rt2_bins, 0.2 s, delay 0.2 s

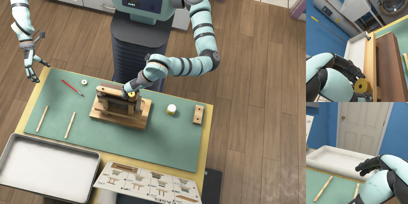R 493 -352 220, 19 59 -79, 98 -15 13, 79, tips 13 -7 104, 20 85 105, 5 85 105. L 542 63 322, -1 1 -100, -59 81 1, 23, tips 14 -19 105, 20 -54 105, 5 -54 106. Base. Camera 999 161 1312, -41 -1 -91, -21 97 9

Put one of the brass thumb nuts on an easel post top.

0 128 128 128 128 128 128 2 128 128 128 128 128 128 128 128 128 127 127 128 127 129 50 235 129 121 126 128 131 127 128 131 127 128 128 128
